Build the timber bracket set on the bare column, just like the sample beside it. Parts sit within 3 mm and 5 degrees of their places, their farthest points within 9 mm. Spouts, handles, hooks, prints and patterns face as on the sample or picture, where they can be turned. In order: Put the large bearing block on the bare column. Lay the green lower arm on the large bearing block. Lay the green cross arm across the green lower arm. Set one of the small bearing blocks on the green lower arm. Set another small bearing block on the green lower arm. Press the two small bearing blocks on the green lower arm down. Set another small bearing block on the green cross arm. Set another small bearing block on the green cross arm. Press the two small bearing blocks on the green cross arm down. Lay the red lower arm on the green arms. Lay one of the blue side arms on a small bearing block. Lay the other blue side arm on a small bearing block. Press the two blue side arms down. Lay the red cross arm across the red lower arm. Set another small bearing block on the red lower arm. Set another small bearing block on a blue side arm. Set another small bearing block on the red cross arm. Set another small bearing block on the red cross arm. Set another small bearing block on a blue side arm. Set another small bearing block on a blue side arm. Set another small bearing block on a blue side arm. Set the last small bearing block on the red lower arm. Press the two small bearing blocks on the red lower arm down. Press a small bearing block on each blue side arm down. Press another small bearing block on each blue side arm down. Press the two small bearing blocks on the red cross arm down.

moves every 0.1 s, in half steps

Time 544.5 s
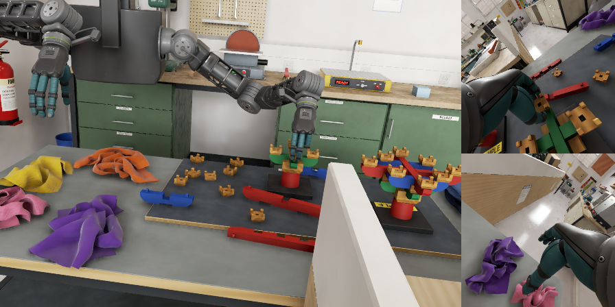C520 R401561482500600500502500400096t515488623i521606624m504606625r487607622e320519551 L556600534500600500516500599032t515478624i523431625m506432625r490456555e527580633

L498512501501502502500
L500510503
hold
hold
L500502503502500499500
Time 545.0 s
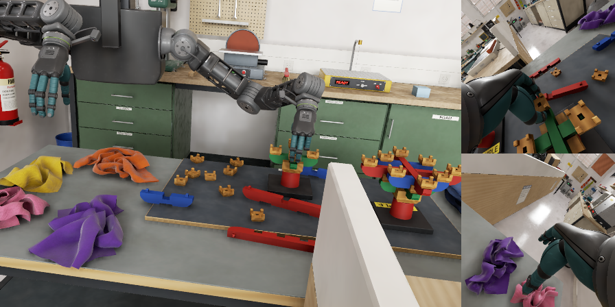C520 R401561482500600500502500400096t515488623i521606624m504606625r487607622e320519551 L556602534499600501517500599032t515478624i523431625m506432625r490456555e526580634

hold
Lt499489498
Lt499490498i500505500
L500502500t500495499i500502500m500503499
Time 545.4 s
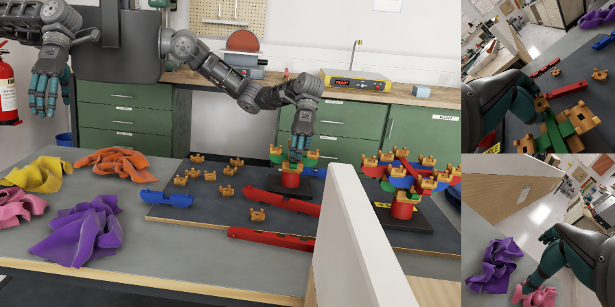C520 R401561482500600500502500400096t515488623i521606624m504606625r487607622e320519551 L556602534499600501517499599032t515478624i523430625m506431625r490456555e527580634

Lt501500500i500500499m500499500
Lt501503500i500498499m500498500
Lt500504500i500496500m500496500
L500496500t500512500i500487501m500486500r500501503
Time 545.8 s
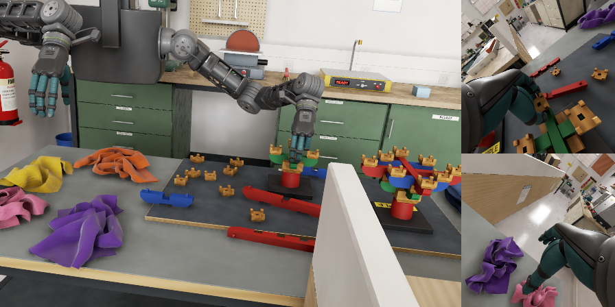C520 R401561482500600500502500400096t515488623i521606624m504606625r487607622e320519551 L556602534499600501517499599035t515480624i523429624m506429625r490456555e527580634

L500486500t500522500i500476501m500475500r500501505
L500466503t500527500i500472500m500471500r500501505
L501450512500498500500r500501505
L504454534499496498500i500491499r500501505
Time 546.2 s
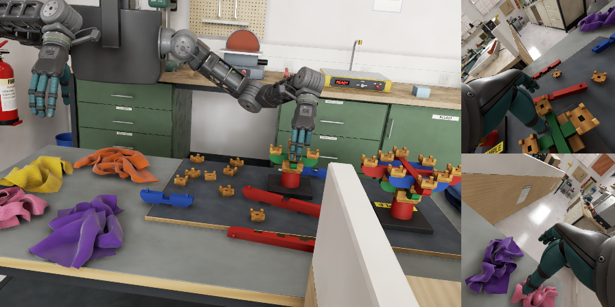C520 R401561482500600500502500400096t515488623i521606624m504606625r487607622e320519551 L556596535499600501516499599094t515507624i524398626m506399626r490458561e528579633

L509474565499494498500r500501504
L508498573499494498500r500501503
L506510557r500501502
L505518531500498500500
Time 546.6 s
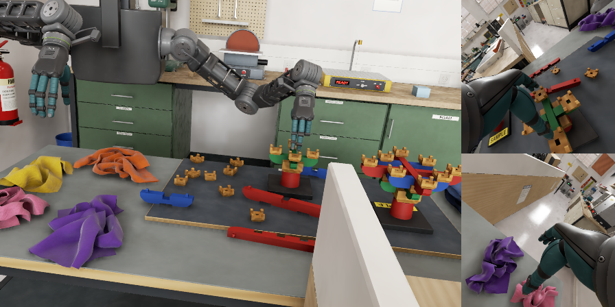C520 R401561483500600500502500400096t515488623i521606624m504606625r487607622e320519551 L557594547501600500513500599096t515510624i524396625m506397625r490459565e524583641

L505526514
L500532507
L499530506503500500500
L498524504
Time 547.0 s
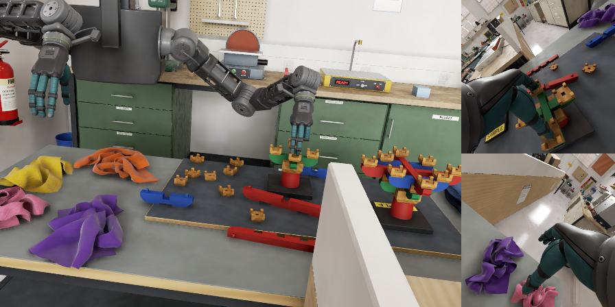C520 R401561482500600500502500400096t515488623i521606624m504606625r487607622e320519551 L557599549500600500512500599096t515510624i524396625m506396625r490460566e522586643

L500522503501498502500
L498526504
L496528505
L496526505
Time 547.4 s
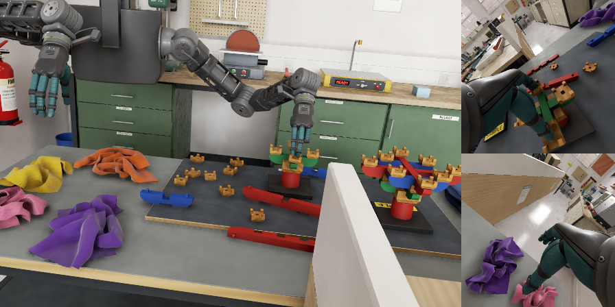C520 R402561482500600500502500400096t515488623i521606624m504606625r487607622e320519551 L558600549500600499512501599096t515512623i524396625m507396624r490460566e521587644

L496526505t500497501
hold
hold
Lt501497501m498501502
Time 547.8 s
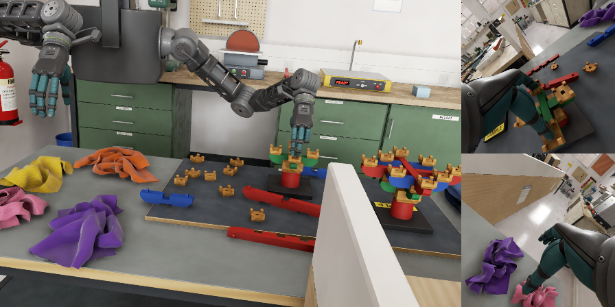C520 R402561482500600500502500400096t515488623i521606624m504606625r487607622e320519551 L558600549500600498512502599096t515511623i524396625m507396624r490460566e521587644

hold
Li500501500
hold
Lm497501502
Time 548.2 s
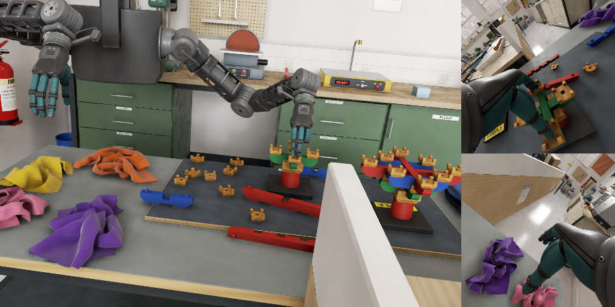C520 R402561482500600500502500400096t515488623i521606624m504606625r487607622e320519551 L558600549500600498512502599096t515510624i524398626m507396625r490460566e520587644

Li500498499
L496520505t500497501
L498504501503500500500
L500484500i501497499
L502458499
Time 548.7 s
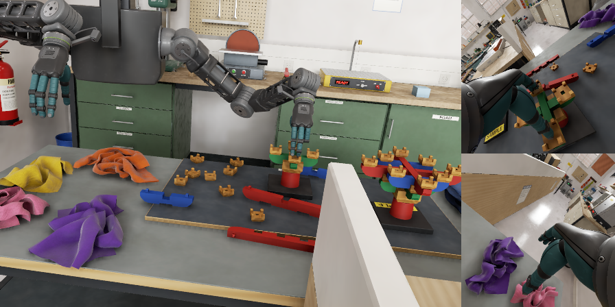C520 R401561482500600500502500400096t515488623i521606624m504606625r487607622e320520551 L557599549500600498512502599096t515508624i523399626m505396626r490460566e521587644

L500436497t500501500i501496499e524470493
L502432499i500497499m501500499
L500444500500500500500m502499499
L498466501t500501500
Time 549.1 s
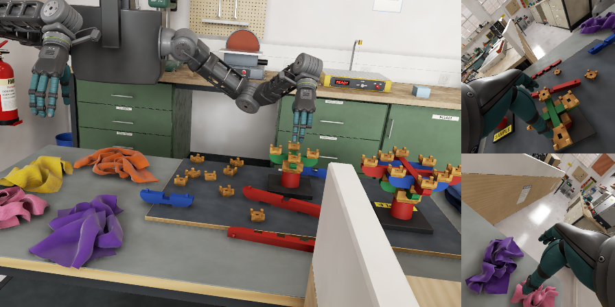C520 R401561482500600500502500400096t515488623i521606624m504606625r487607622e320519551 L558587549500600499512501599096t515509624i524396625m505397626r490460566e525581642

hold
Li500501500
hold
hold
B501500502
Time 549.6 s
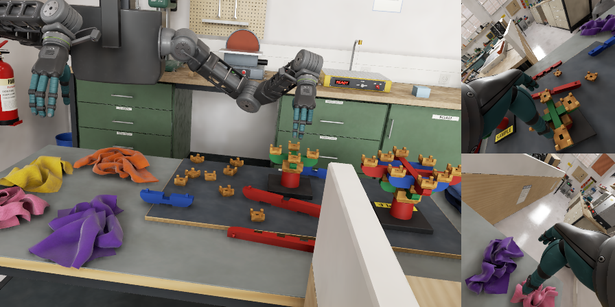C520 R401561482500600500502500400096t515488623i521606624m504606625r487607622e320519551 L557585549500600499512501599096t515510624i524397625m506396626r490460566e526581641

B509499510
B523497523
B538494538
B550491551
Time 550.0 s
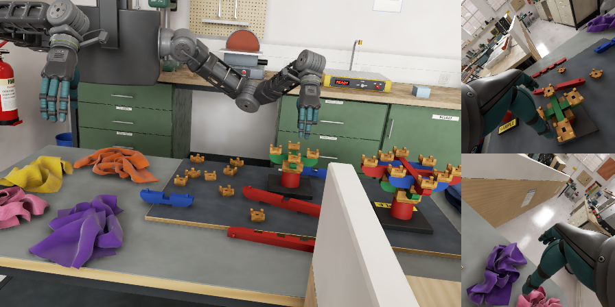C520 R412561473500600500510500400096t515488623i521606624m504606625r487607622e324519539 L563585551500600499505501600096t515510624i524397625m506396626r490460566e525581641

B559488560
B563485565
B562483565
B557481561
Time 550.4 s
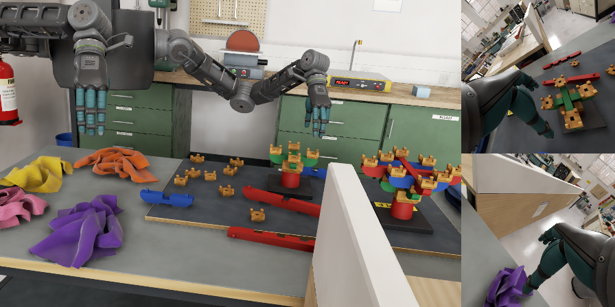C520 R434561455500600499525500403096t515488623i521606624m504606625r487607622e339519504 L570585555500600498489502599096t515510624i524397625m506396626r490460566e518581638

B549481553
B537483542
L500500503 B524489527
B510495512
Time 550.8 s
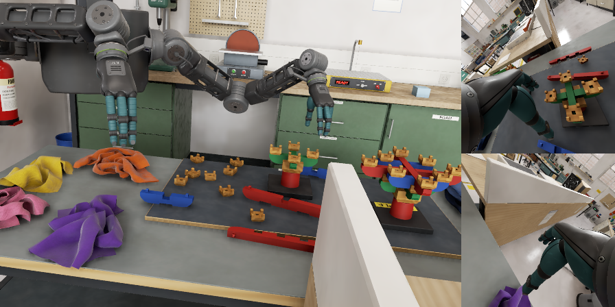C520 R451561443500600499537500407096t515488623i521606624m504606625r487607622e350519480 L574585560500600498476502597096t515510624i524397625m506396626r490460566e512581636

hold
hold
hold
hold
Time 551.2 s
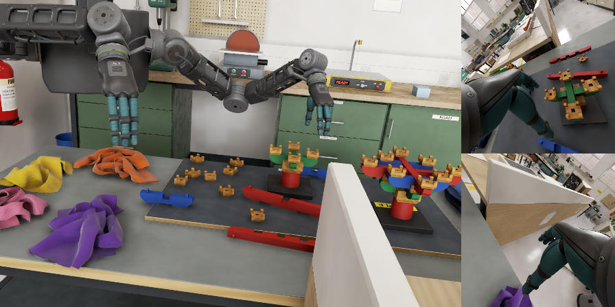C520 R451561444500600499537500407096t515488623i521606624m504606625r487607622e351519480 L574585561501600499476501597096t515510624i524397625m506396626r490460566e512581636

hold
hold
L494494487t500492501i500506501m500505500
L488490469t500486501i500514501m500511500
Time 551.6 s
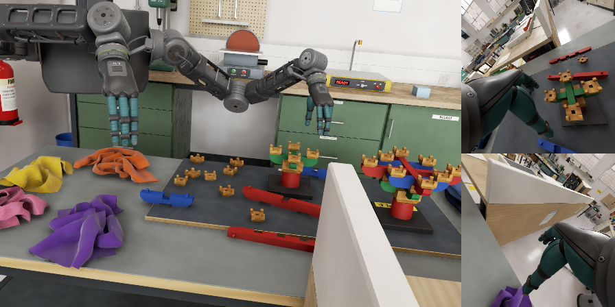C520 R451561444500600500537500407096t515488623i521606624m504606625r487607622e350519480 L573585559501600499476501597091t515505625i524400625m506399626r490460566e512581636

L474490440i500513500m500511499
L465496419t500491500i500510500m500511500
L457502405502506503500t500491500i500509500m500512500
L458506402503514508500t500497499i500505500m500511500
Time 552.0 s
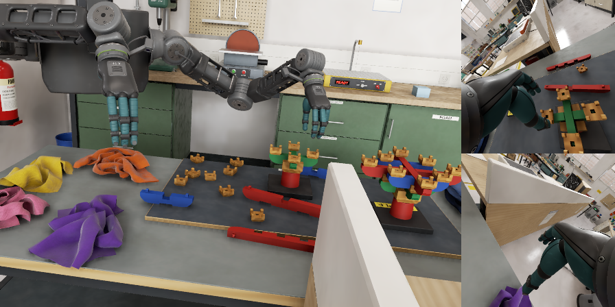C520 R451561444500600499537500407096t515488623i521606624m504606625r487607622e351519480 L567584545500600500477500597066t515493625i524414626m506412625r490460566e516577632

L460508401504522512500t500497500i500504500m500505500
L462512404503530515500t500497500i500502500m500503500
L463520409504532517500t500498500i500501500
L463532413504534519500t500494500i500503500m500504500r500500498
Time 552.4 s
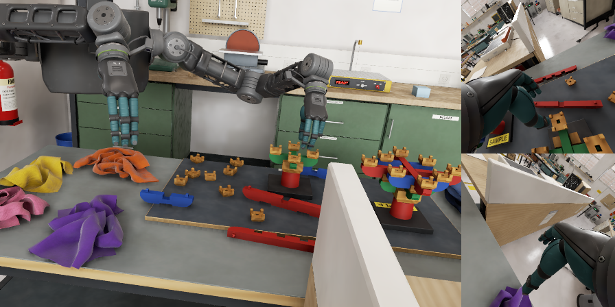C520 R451561444500600499537500407096t515488623i521606624m504606625r487607622e351519480 L558588525489599505498495600056t516489625i524418626m506419625r490460566e524568622

L466550424504534519500t499500500i500501500m500501500r500501500
L470568433502534520500t500495500i500504500m500502500r500500499
L475586451502532520500t500501500i500499500m500498500r500500501
L484594470501532519500i500499500
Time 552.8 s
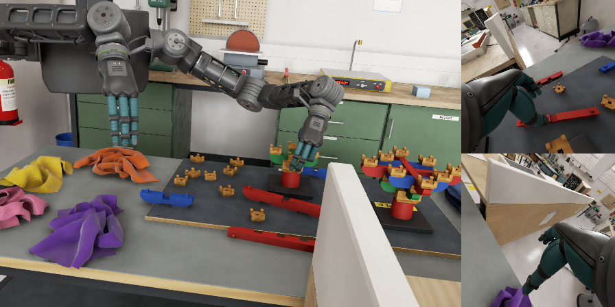C520 R451561444500600499537500407096t515488623i521606624m504606625r487607622e351519480 L553602513477597511522494597051t515486625i524420626m506420625r490460565e525571605

L493600490501532519500
L500598503499530520500
L500580507500524517500
L501558509498516511500
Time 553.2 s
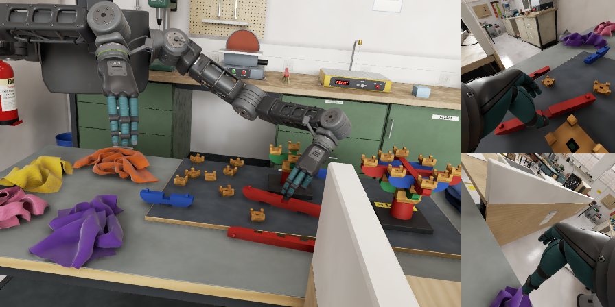C520 R451561444500600499537500407096t515488623i521606624m504606625r487607622e351519480 L552619514467593516541499591054t515488625i524419626m506418625r490460566e522576593

L503534508499508506500
L502520506
hold
hold
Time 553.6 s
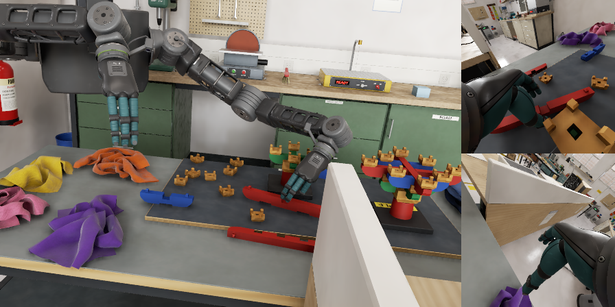C520 R451561444500600499537500407096t515488623i521606624m504606625r487607622e351519480 L552623515466593516543500590054t515488625i524419626m506418625r490460566e521577591

hold
L493522505t500488500i500512500m500512500
L487544509
L484548509t500488500i500513500m500512500
L489532505t500489500i500514500m500513500
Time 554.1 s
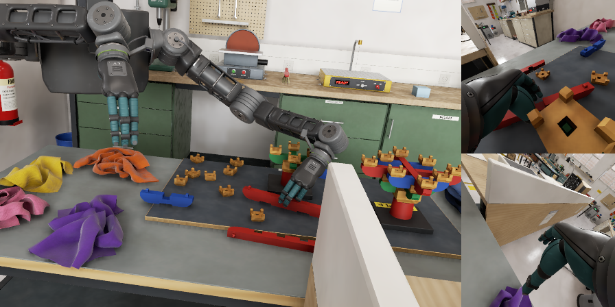C520 R451561444500600500537500407096t515488623i521606624m504606625r487607622e351519480 L550628516466593516542499591034t515478625i524429626m506429625r490460566e519579593

L495516503t500489500i500507500m500512500
L498508501t500493500i500507500m500506500
L498504501t500500499i500503499m500501499
L498502501t500496498i499506498m500503498r500500499
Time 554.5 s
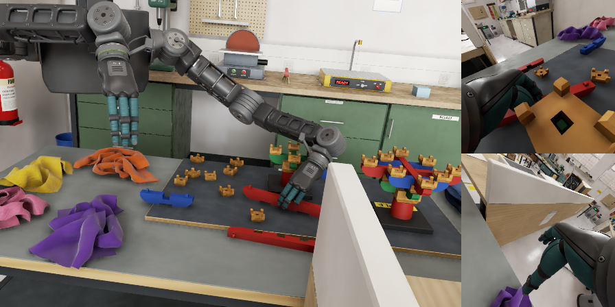C520 R451561444500600499537500407096t515488623i521606624m504606625r487607622e350519480 L549631516466593516542500591017t515470625i524438626m506438626r490460566e519580593

L498492501t501491497i499507498m500505498r500500497
L500476500t501487496i499506498
L500446500r500500497
L501418502i499506498m499505498r500500497
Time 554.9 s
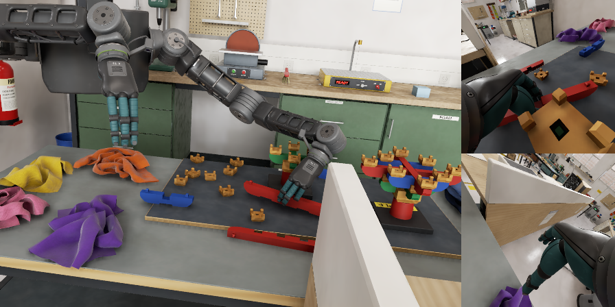C520 R451561444500600500537500407096t515488623i521606624m504606625r487607622e351519480 L549627516466593516542500591015t515470624i524440626m507439625r490460563e520579595

L503396505i499507498m499506498
L503388508500496500500r500500497
L503384510500490500500
L503386518500484500500t502488497r500499497
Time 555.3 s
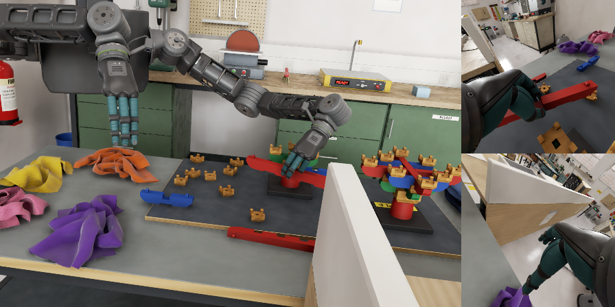C520 R451561444500600499537500407096t515488623i521606624m504606625r487607622e350519480 L549605517466593515540499592015t515470624i524440626m506439626r490460559e523574599

L506390530500482500500
L510400545500482500500
L517434569500480500500r500499498
L522472590500480500500
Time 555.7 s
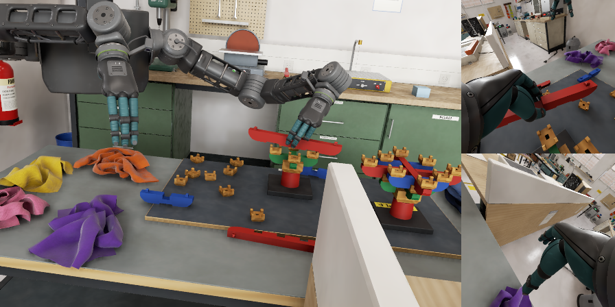C520 R451561444500600499537500407096t515488623i521606624m504606625r487607622e350519480 L551586525465593510527500596015t515470624i524440626m506439626r490458557e526569610

L526514602501480502500e480514590
L525540598500482503500
L519548579501484502500
L514538558500488500500
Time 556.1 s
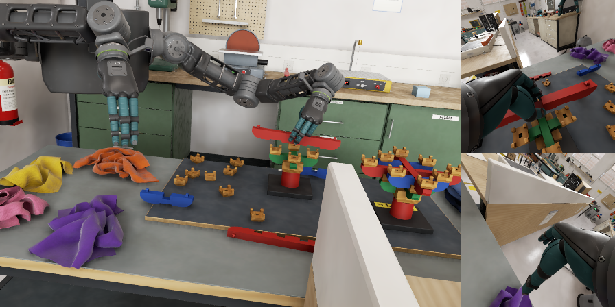C520 R451561444500600500537500407096t515488623i521606624m504606625r487607622e350519480 L555590542463593506516500599015t515470624i524440626m506439626r490458556e521574626

L510524535
L506514515
L502506503
hold
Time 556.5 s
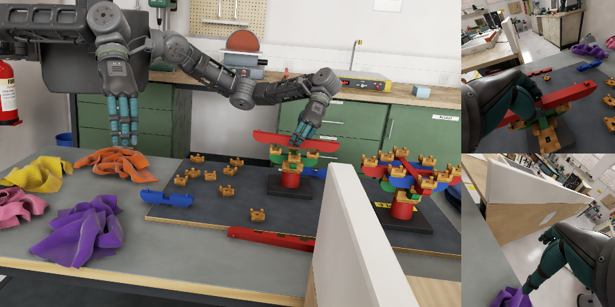C520 R451561444500600500537500407096t515488623i521606624m504606625r487607622e350519480 L556595549463593505512500599015t515470624i524440626m506439626r490458556e518576629

hold
hold
L499506498496498498500
L499512498493494497500
L500514500
